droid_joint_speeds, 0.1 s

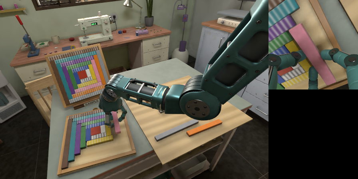R joints -20 14 75 -13 -50 -159, 501 136 67, 0 0 -100, -100 -8 0, 31, tips 0 -23 152, 21 12 152, -20 12 151. Torso joints 830. Base. Camera 73 330 583, 64 -48 -60, -64 -76 -7

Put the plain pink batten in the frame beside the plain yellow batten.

[-0.01, 0.00, -0.02, -0.01, 0.02, 0.01, 0.89, 0.000, 0.000, 0.000, 0.000, 0.000, 0.000, 0.000, 0.000, 0.000, 0.000, 0.000, 0.000, 0.00]
